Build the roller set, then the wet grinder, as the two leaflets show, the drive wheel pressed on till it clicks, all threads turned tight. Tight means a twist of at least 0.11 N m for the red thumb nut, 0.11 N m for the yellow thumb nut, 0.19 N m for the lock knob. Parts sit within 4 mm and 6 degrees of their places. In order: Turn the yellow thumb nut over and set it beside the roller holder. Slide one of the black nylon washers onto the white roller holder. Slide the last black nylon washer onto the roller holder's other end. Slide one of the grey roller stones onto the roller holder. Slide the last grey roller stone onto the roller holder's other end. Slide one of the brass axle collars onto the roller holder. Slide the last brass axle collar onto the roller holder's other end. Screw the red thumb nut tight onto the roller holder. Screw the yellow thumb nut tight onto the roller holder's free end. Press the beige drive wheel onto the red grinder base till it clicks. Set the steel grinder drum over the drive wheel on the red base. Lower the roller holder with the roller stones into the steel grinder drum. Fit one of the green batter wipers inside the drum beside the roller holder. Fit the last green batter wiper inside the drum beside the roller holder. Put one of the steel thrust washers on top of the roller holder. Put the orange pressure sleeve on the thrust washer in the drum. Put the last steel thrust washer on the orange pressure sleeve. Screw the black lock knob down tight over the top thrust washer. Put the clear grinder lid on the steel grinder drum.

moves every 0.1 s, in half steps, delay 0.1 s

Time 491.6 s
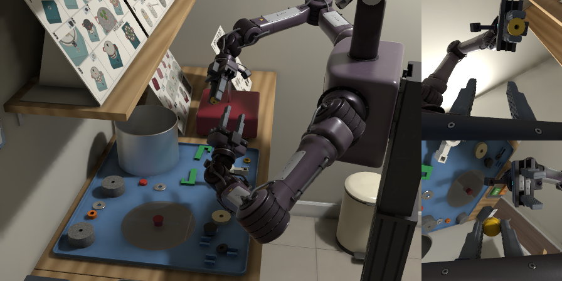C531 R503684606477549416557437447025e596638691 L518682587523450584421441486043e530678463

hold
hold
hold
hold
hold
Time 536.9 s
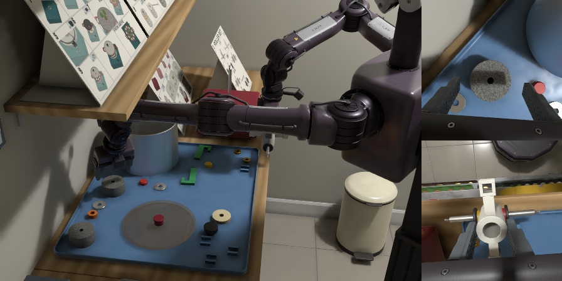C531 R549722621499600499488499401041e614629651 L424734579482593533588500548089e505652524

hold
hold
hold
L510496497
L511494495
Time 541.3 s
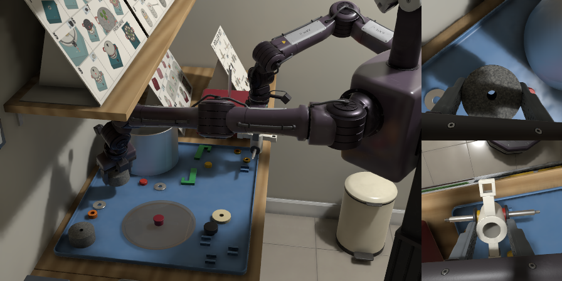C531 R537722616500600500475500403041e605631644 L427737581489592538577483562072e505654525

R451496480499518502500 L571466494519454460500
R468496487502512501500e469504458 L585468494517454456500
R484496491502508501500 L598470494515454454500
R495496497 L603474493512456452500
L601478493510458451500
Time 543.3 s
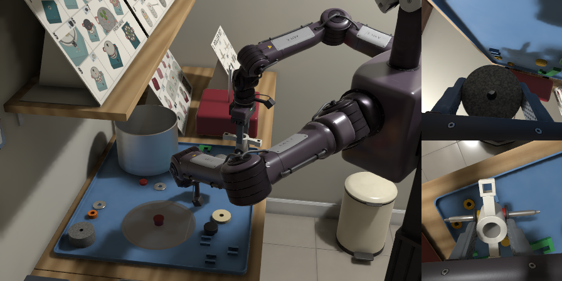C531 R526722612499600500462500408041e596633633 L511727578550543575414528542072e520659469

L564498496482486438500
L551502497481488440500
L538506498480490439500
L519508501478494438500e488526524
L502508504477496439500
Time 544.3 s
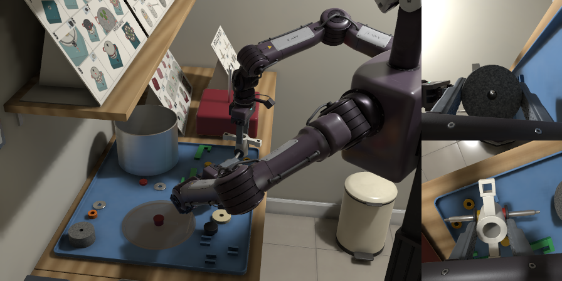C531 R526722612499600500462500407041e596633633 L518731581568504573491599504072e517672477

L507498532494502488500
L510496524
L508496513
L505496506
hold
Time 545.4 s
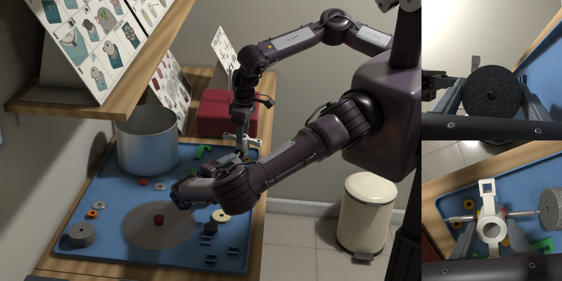C531 R526722612499600500462499408041e596633633 L519731587569500572500600500072e515677484

L504498508
L505498511
L506498512
L507498510
L507496510
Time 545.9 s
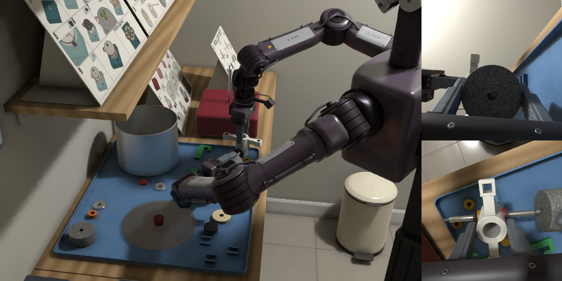C531 R526722612499600500462499408041e596633633 L519732590569501572500600500072e515678485

L508496513
L510496514
L510496517
L512496518
L512496521
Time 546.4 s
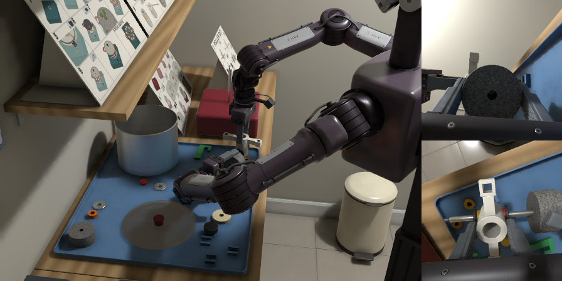C531 R526722612499600500462500408041e596633633 L521732594569501572500600500072e515680487

L514496525
L515496528
L515496528
L514496525
L512496518
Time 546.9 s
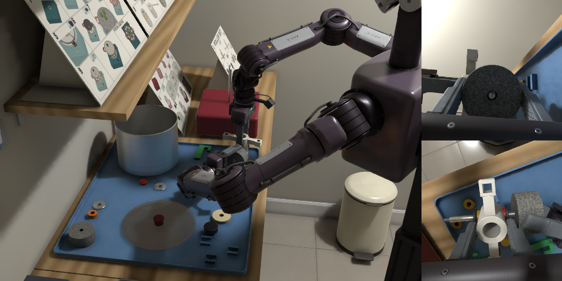C531 R526722612499600500462499408041e596633633 L523732600569500572500600500072e515682491

L507496510
hold
L504498501
hold
hold
hold
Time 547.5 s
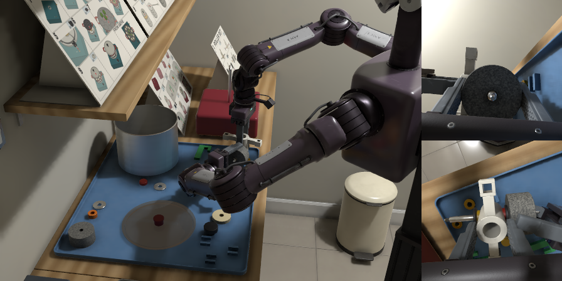C531 R526722612499600500462500408041e596633633 L524732603569500572500600500072e515683493

hold
L504498501500500500512
hold
hold
hold
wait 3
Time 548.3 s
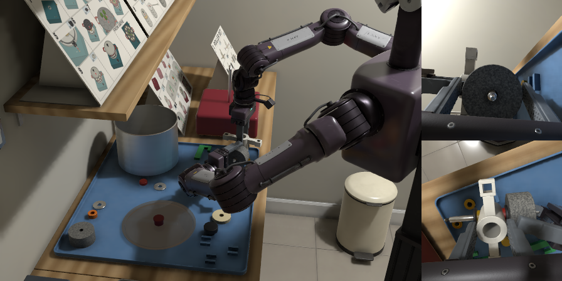C531 R526722612499600500462500408041e596633633 L524732603569500572500600500084e515683493

hold
L502496494
L499496487
L491498471
L484498454
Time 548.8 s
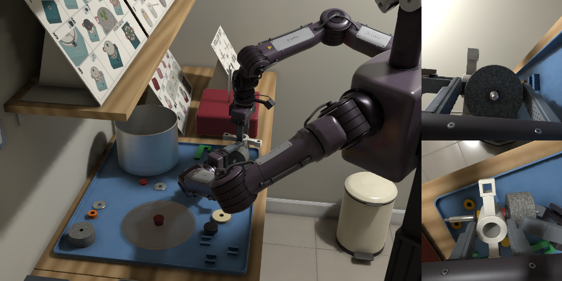C531 R526722612499600500462500407041e596633633 L524731601569500572500600500084e515683492

L480492452
L486482465
R509492501 L492466494
R517488504 L502450528e493488507
R531480508e517482517 L510442551
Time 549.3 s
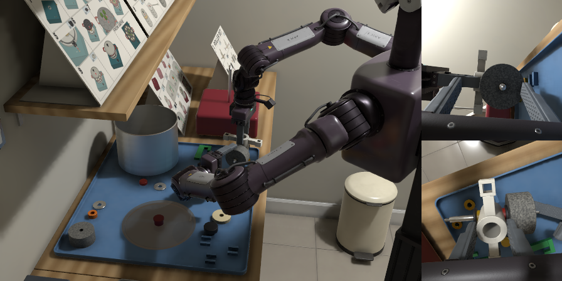C531 R527722612499600500462500407041e596633633 L519726594569500572500600500084e515679486

R549472510e532466528 L513440558
R567464509497500500500e544464539 L510448551
R577460506e555470547 L510464534
R577458508e559472545 L506482519
R570460513e554466531
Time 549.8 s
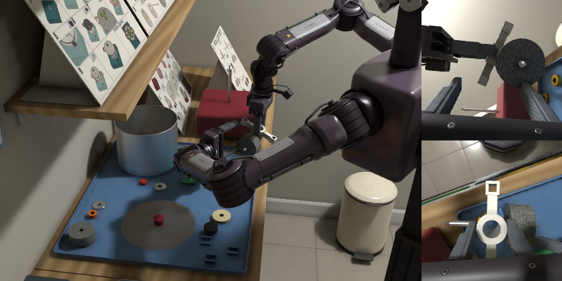C531 R542715616499600500462500408041e607625643 L521714607569501572500600499084e513677490

R555466509e543466516
R538478505e529478508
R520486502 L501498498
R509492501
hold
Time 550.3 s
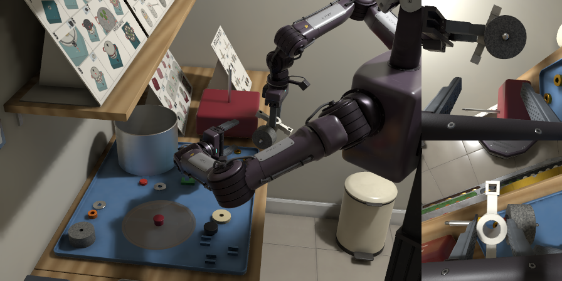C531 R552709618500600500462500408041e618618648 L521714607569500572500600500084e513678490

hold
hold
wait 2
L500500500
L499500502
hold
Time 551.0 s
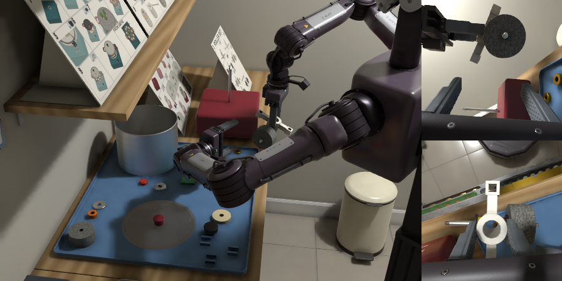C531 R552709618500600500462500408041e618618648 L520714607569500572500600500084e513678490

hold
L503498500
hold
B502500502
B509499511
B520497524
B530495536
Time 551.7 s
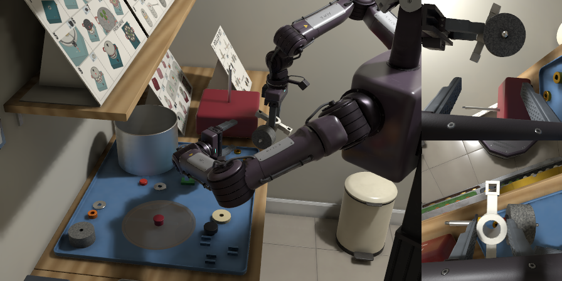C531 R551709617500600500463500407041e615618649 L519714607568500573500600500084e512678491

B537495543
B539495545
R504494498499500502500 B536495543
B529496536
B520497524
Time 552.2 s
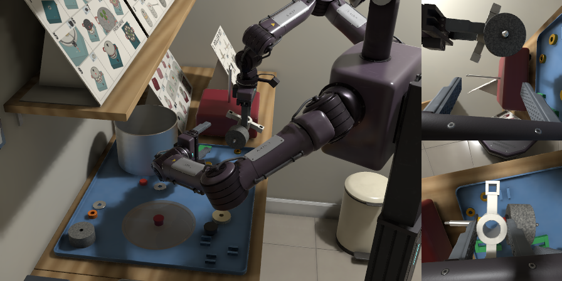C531 R526710620500600500478500402041e586618660 L496715604556500583500600499084e509678488

B508499510
hold
hold
hold
hold
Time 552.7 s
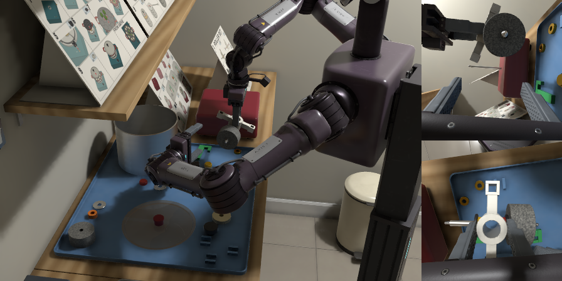C531 R521709618500600500482500402041e579618663 L492714601552500585500600500084e509677486

hold
hold
hold
hold
hold
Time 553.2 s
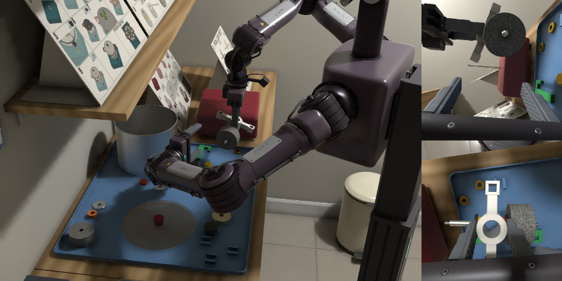C531 R521709619500600500482500402041e578618662 L491714602552500585500600500084e509678486

hold
hold
hold
hold
R504494501499492502500 L494500491497498505500
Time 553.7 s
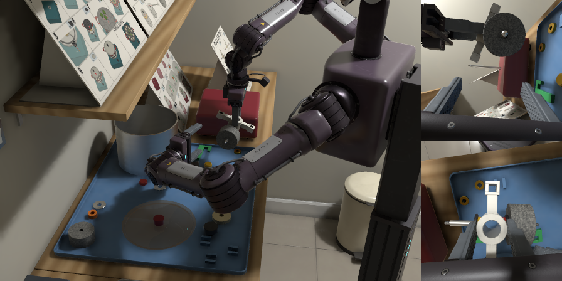C531 R521709618500600500482500402041e578618663 L491714601552500585500600500084e509678486

R504494501499480502500 L482504480493496510500
R503496500499460502500 L461510462488492521500
R503496500499442502500 L441516445482490529504
R504494498499430502500e500482486 L425520429476490534500
R504494498500420500500 L416524421472488539500
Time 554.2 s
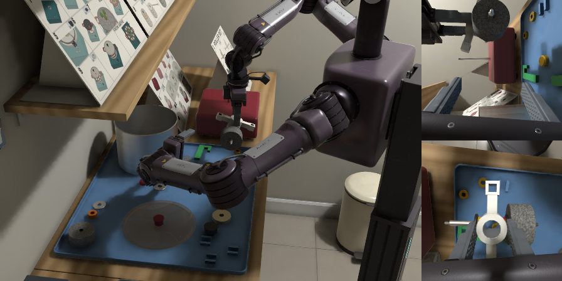C531 R521709619500600499505499400041e579617662 L484716595548512587489599492084e509671482

R504494501499416502500 L414522417471488541500
R504496501499416502500 L414522417468490541500
R503496502499416502500e499480480 L412522417467494540500
R502496501499416502500 L412522417467494540500
R502494501499416502500 L411522415467496540500
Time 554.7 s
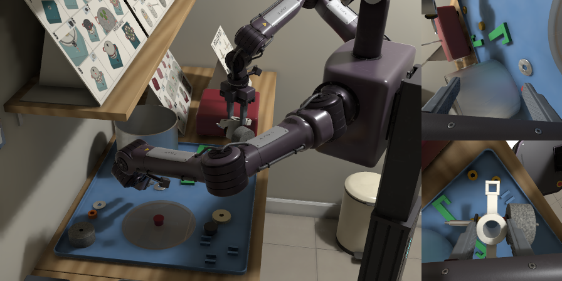C531 R521709618500600499579500439041e580611658 L458724570525554580454580461088e508659479

R506494499500414500500e499480477 L412522413465496539500e486474520
R506494499498414499500 L411520415463496538500
R504494501498416499500 L411518415462498537500
R504496501498416499500e500480473 L412518413461500534500
R504496501500416500500 L411516415461500534500
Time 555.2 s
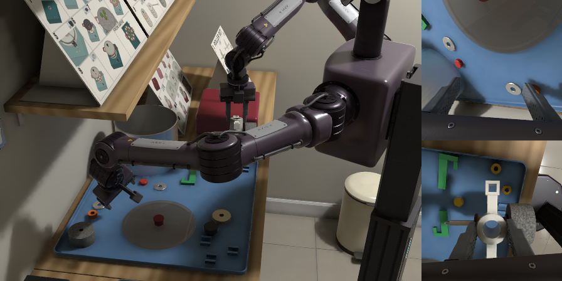C531 R521709618501600499599499516041e581606654 L432730545498582557433542438088e506653483

R504494501500414500500 L419514420464500531500
R503494500498414499500 L431510431467500526500
R504494501498416499500e499484470 L452506454477500518500
R503494502500418500500 L473504476486500512500
R504496501500424500500 L490502490
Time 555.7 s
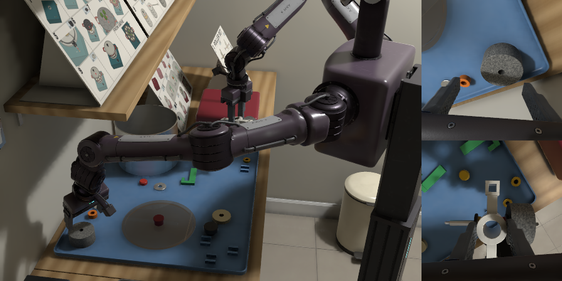C531 R521709618501600500556500583041e583600647 L412734524477593530427504431088e501652490

R504496501500436500500
R504494501501456498500e493504495 L504498501
R504494501501472498500
hold
hold
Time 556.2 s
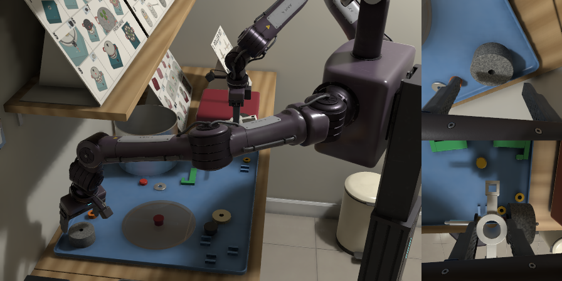C531 R521709618501600500506500600041e583598645 L410735523475593527427500431088e501652491

R504494501502500501500
hold
hold
hold
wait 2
L506496502
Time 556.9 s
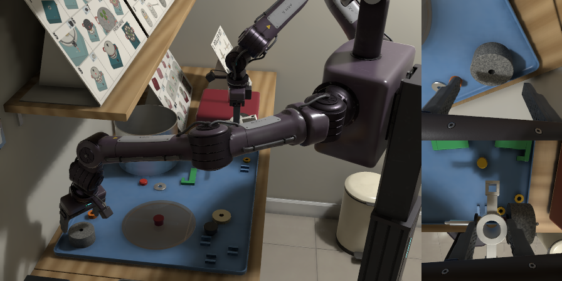C531 R521709619501600500505500600041e583598645 L410735523475593528427500431088e501652491

hold
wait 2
L503504502
L502514504499500502500
L502528504
L502538504e488514524
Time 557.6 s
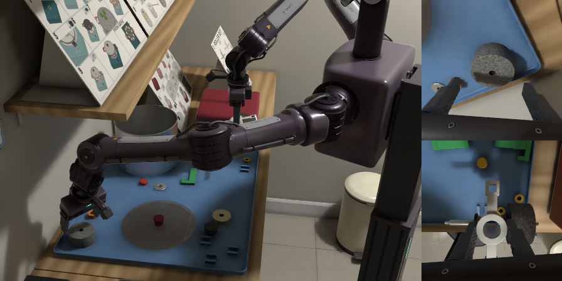C531 R521709618501600500505500600041e583598645 L410736523474593527427500431088e501653491

R503496500503498500500 L499540504
L498536506
L502530504
L502522504
L503514502
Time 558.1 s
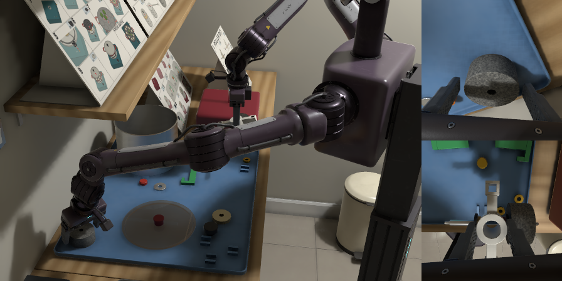C531 R521709618501600501504499600041e583598644 L409746524474593527427500431088e499657496

L503506502
hold
hold
L506496499500498500460
L506496499500500500460
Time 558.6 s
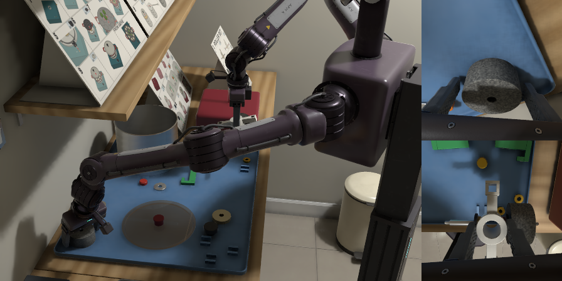C531 R521709618501600501504499600041e583598644 L408750525474593527427500431088e499658497

L506496499500500500460
hold
L504496501499500502460
L504498501499500502490
L504498501500500500490
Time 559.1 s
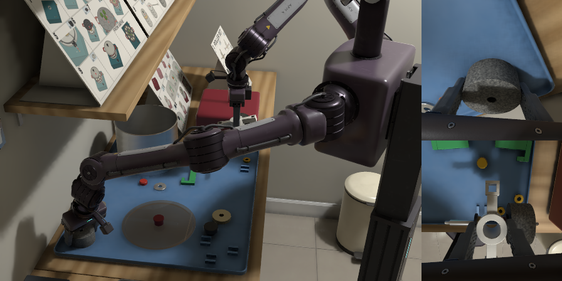C531 R521709618501600501504499600041e583598644 L408749525474593527428500431072e499658497

L504498501500500500490
hold
hold
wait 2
L506486502
L511472505500504500500
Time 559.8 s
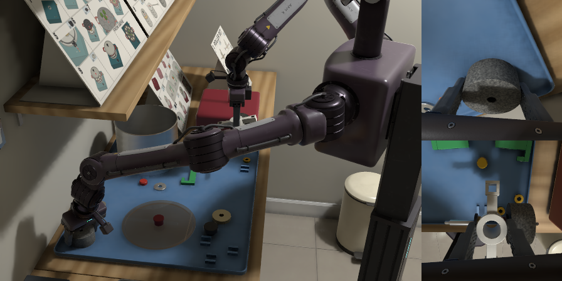C531 R521709618501600501504499600041e583598644 L408749525474593527428500431072e499659498

L522450513503516500500
L541434522506528502500
L560440533509542504500
L576454545514554505500
L584466550518560506500
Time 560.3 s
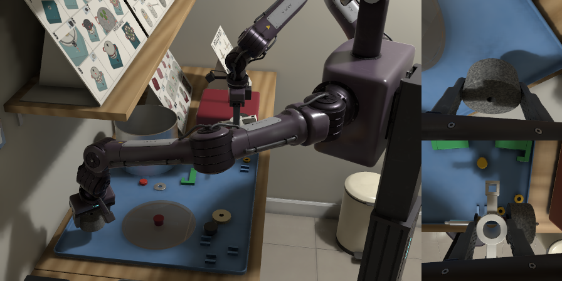C531 R521709618501600501504499600041e583598644 L418737531481591537412501452072e502652488

L586470551520564509500
L588472553524564512500e520490472
L589470554525562513500
L591470552527560517500
L591470552529558521500
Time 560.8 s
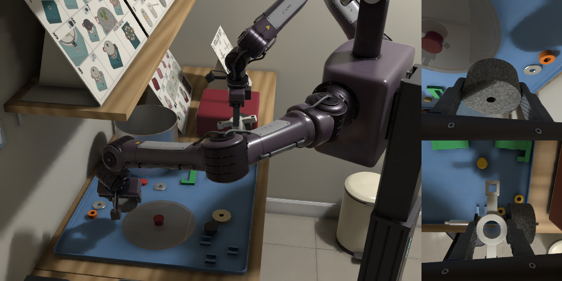C531 R521709618501600501504499600041e583598644 L441730546501580560401495509072e509650477

R503488502500502500500 L589470551533556523500
R499480504500506500500 L587468550535554523500
R496470509502510501500 L587468550539552525500
R494460513502512501500 L587470550539550528500
R492454511500512500500 L588468548541546529500
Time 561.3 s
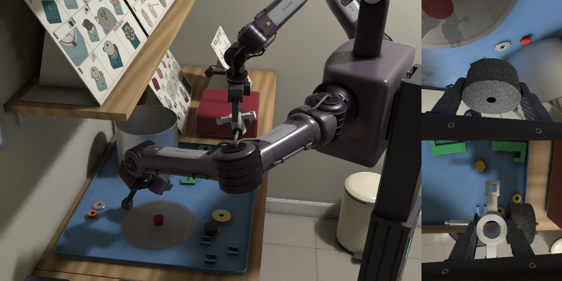C531 R520705620500600501510499600041e584597645 L464723560521560577422462550072e516652470

R493456510500512500500 L588468548544542529500
R497466508502510501500 L587468547547538531500
R498478506502506501500 L587468547548536532500
R502488504 L587468547550534533500
L585468546551530532500
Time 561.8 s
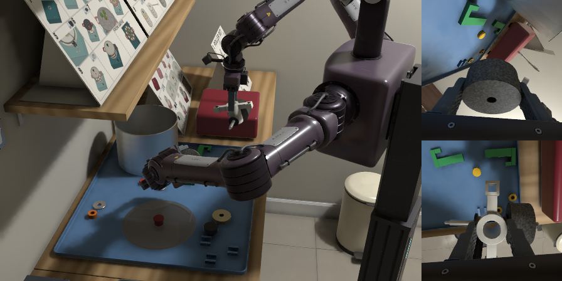C531 R517697622500600500518500598041e587595645 L485716572537536586456426550072e519654467

R504496501501500498500 L585468546553526533500
L585468546553522533500
L576472549547516526500e472510529
L564478551539512521500
L546482550527508514500
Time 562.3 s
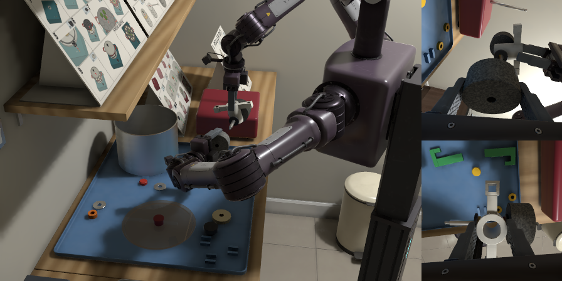C531 R518697622500600500518499598041e587595645 L509708587551506586494401510072e516656470

L532490545514504508500
L517494532507500505500
L508496516
L504496505
hold
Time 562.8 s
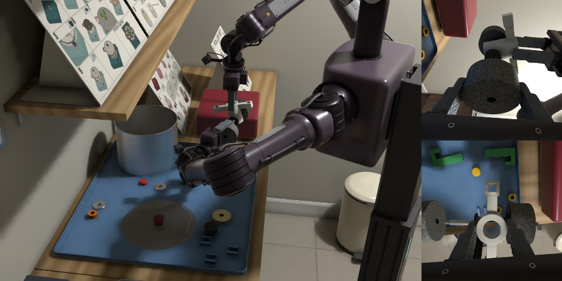C531 R517697622500600500518500598041e587595644 L514706596553500585500400500072e511659476

hold
R503494502
hold
L504496501
hold
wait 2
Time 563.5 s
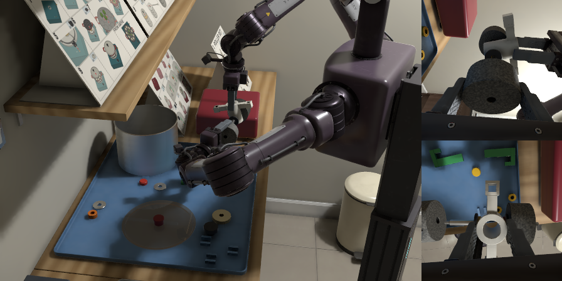C531 R517697622500600500518500598041e587595644 L514706596553501585500400501072e510659476

L506498502503506500500
L507498505503510500500
L508496506501512498500
L510496507500514500500
L510496510502510501500
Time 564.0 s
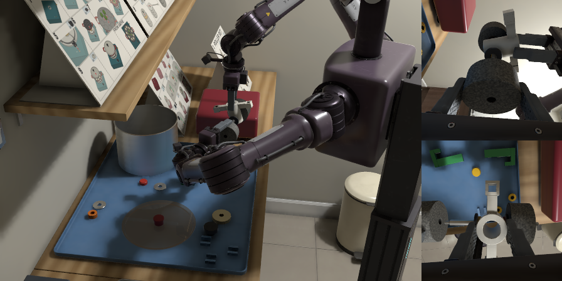C531 R517697622500600500518500598041e587595644 L515706597558499581499400500072e508659479

R507494500 L507496510502504501500
L509496511
L510496514
L508496516
L507496517
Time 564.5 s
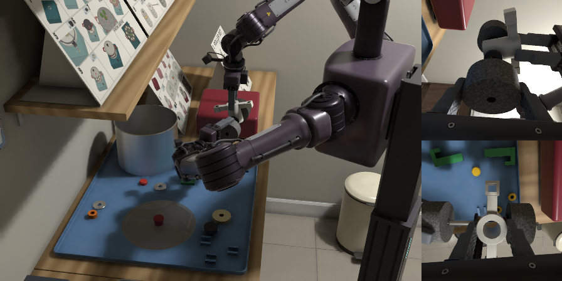C531 R518697622500600500518500598041e587595645 L516706601562499578500400499072e506660483

L509498519
L511498523
L511498525
L514496529
L512496528
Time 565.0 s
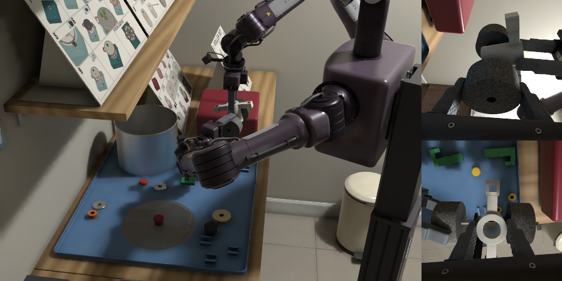C531 R518697622500600501518499598041e587595644 L518706607562499578500400499072e504662487

L511496525
L509496519
L507498510
L505498503
hold
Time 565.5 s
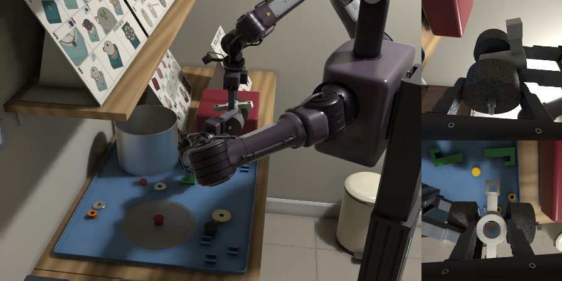C531 R518697622500600500518499598041e587595644 L520706612562499578500400499072e502663491

hold
hold
hold
L504498501500500500512
hold
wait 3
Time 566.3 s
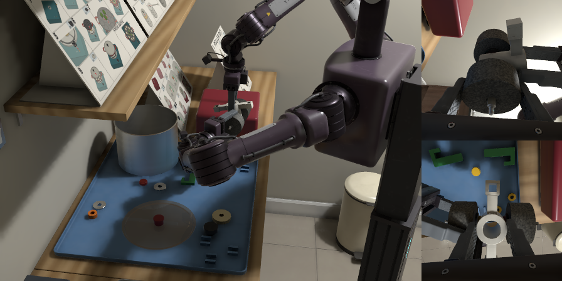C531 R518697622500600501518499598041e587595644 L520706612562499578500400499072e502663491

hold
hold
hold
L504498498
L501498491
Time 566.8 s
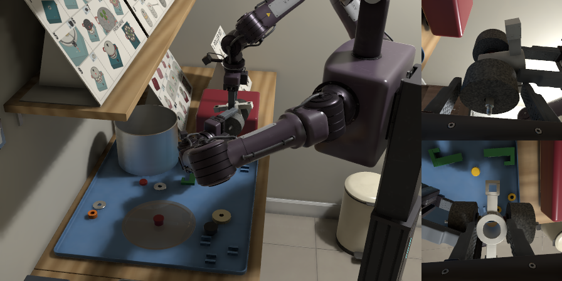C531 R518697622500600501518499598041e587595644 L520706612562499578500400499084e502663491

L498498482
R503492500 L494498467
L489500453
L485500448
L487498449e512484476
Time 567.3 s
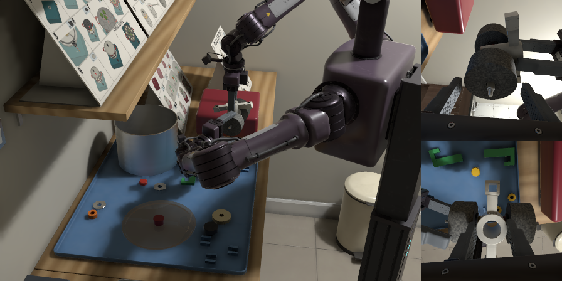C531 R517697622500600501518499598041e587595644 L518706605562499579500400499084e505662486

L492496463e508486486
L498496479e506498492
L501500491
hold
L503498500
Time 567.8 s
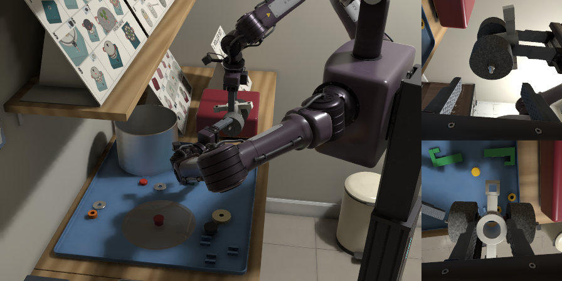C531 R518697622500600501518499598041e587595644 L515706596562499579500400499084e507659480

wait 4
L503498500
hold
hold
R504492501
R504482501e498488499 L503488500e497492505
R504466501e498470499 L503472500e497476505
R504452501e500458497 L506458499e498464503
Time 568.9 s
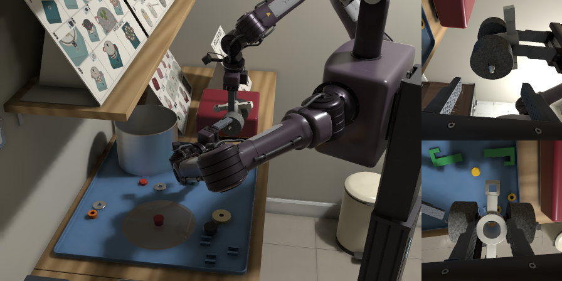C531 R518697622500600501518499598041e587594644 L515706596562499578499400499084e507658480

R506444499e501456496 L506450499e499460502
R506440499e502456497 L504446501e499460502
R503446500e500458497 L504452501e497460505
R503462500e493464500 L503468500e493466510
R504480501e490478500 L503484500e495480511
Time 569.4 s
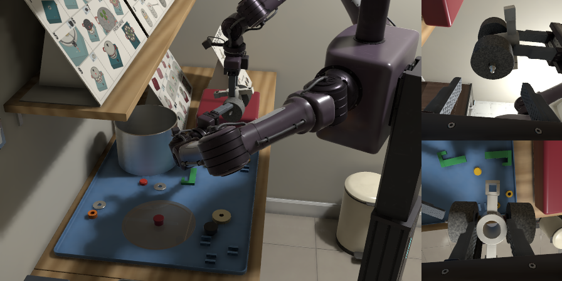C531 R518683622500600501518499598041e588582644 L515693596562499578500400499084e508647480

Re493496500
L504500501
hold
hold
hold
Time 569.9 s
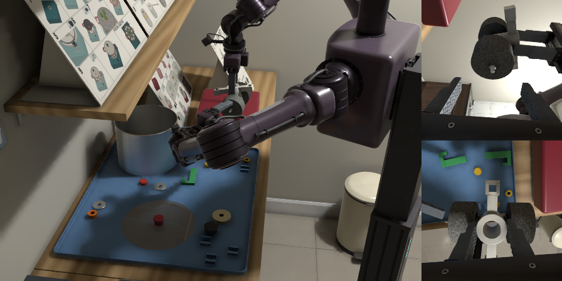C531 R517681622500600501518499598041e587580644 L515691596562499578499400499084e508644480

hold
R509496504 L507504505494500501500
R519498511 L509512509484500501500
R535504520 L514524518472500502500
R549508528 L521538525459498503460
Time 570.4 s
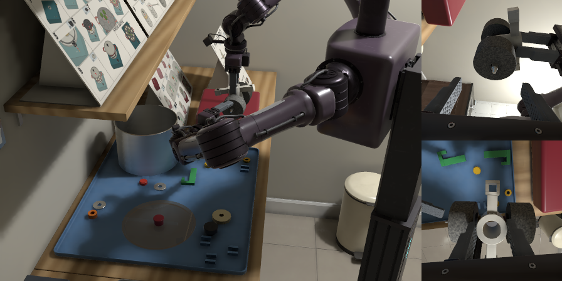C531 R519682623500600501518499598041e588579646 L515692597562503578500400505084e507643481

R562516534498500499500e528506547 L525550530446494503460
R570518540e532520565 L526558533439490503460
R573520542e537530573 L524560535437486506500
R571520541e541534571 L524560532438484508471
R573520539e545544571 L522558531440480509500
